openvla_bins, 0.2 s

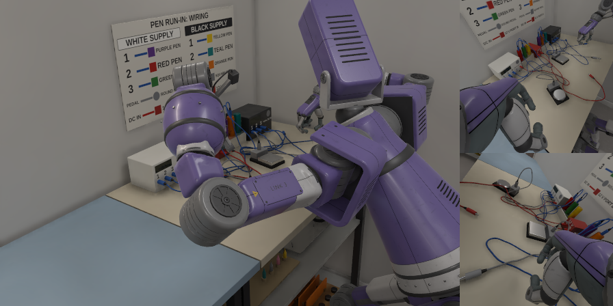R 298 -75 1592, 13 91 39, -93 25 -26, 14, tips 17 27 106, 17 68 108, 6 43 74, -10 40 66. L -6 -3 1026, 47 84 27, 33 12 -94, 15, tips 17 -26 107, 17 -68 108, 6 -44 74, -10 -40 66. Base. Camera 1456, -5 -92 -40

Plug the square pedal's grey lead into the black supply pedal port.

140 144 117 120 89 115 36 128 128 128 128 128 128 128 128 128 128 128 128 128 128 128 128 128 128 40 128 128 128 128 128 128 128 128 128 128 128 128 128 128 128
